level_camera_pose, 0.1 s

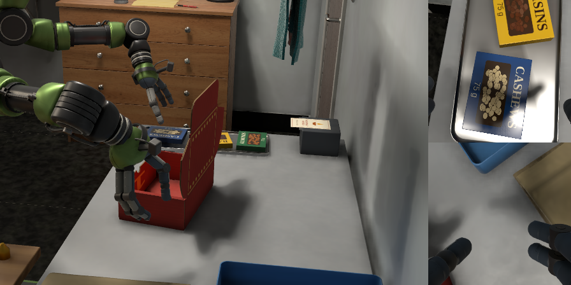R -96 552 1025, 37 92 -10, -57 14 -81, 53, tips 0 -35 146, 12 35 147, -12 34 147. L -129 613 1714, 41 91 3, -7 6 -100, 122, tips 0 70 146, 12 -69 147, -12 -69 147. Camera 1486, 1 38 92, 100 -3 0
R476638506537592490443514419053t500500500i500500500m500500500 L468653679541591503493506400122t500500500i500500500m500500500

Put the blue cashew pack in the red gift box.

R476638506538592490443514419053m500499500 L468654679540591502492506400120t500496500i500504500m500503500
